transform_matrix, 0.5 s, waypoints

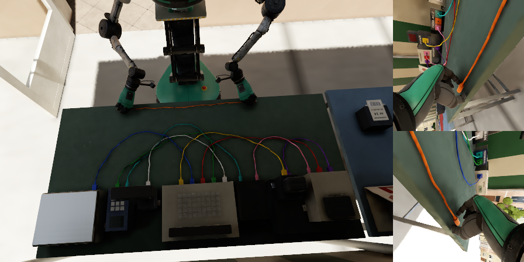R 533 -346 13, -1 -65 -76, 100 -1 0, 15, tips 15 25 124, 15 67 126, 6 44 74, -10 40 66, -22 39 60. L 538 343 13, 3 64 -76, -100 3 -1, 15, tips 15 -25 124, 15 -68 126, 6 -44 74, -10 -40 66, -22 -39 60. Base. Camera 1129 28 1099, -37 1 -93, 7 100 -2
right matrix: 0.009 1.000 -0.009 0.533 0.760 -0.012 -0.649 -0.346 -0.649 -0.001 -0.761 0.013; gripper: 0.015; thumb: 0.015 0.025 0.124; index: 0.015 0.067 0.126; middle: 0.006 0.044 0.074; ring: -0.010 0.040 0.066; little: -0.022 0.039 0.060
left matrix: -0.017 -1.000 0.026 0.538 -0.765 0.030 0.644 0.343 -0.644 -0.009 -0.765 0.013; gripper: 0.015; thumb: 0.015 -0.025 0.124; index: 0.015 -0.068 0.126; middle: 0.006 -0.044 0.074; ring: -0.010 -0.040 0.066; little: -0.022 -0.039 0.060
base: 0.000 0.000 0.000

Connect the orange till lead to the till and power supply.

right matrix: 0.001 1.000 -0.016 0.533 0.765 -0.011 -0.644 -0.347 -0.644 -0.011 -0.765 0.012; gripper: 0.003; thumb: 0.015 0.033 0.124; index: 0.016 0.057 0.126; middle: 0.006 0.043 0.074; little: -0.021 0.039 0.060
left matrix: -0.019 -1.000 0.017 0.538 -0.770 0.026 0.637 0.343 -0.638 -0.001 -0.770 0.013; gripper: 0.007; thumb: 0.015 -0.031 0.124; index: 0.016 -0.060 0.125; middle: 0.006 -0.043 0.074; little: -0.021 -0.039 0.060
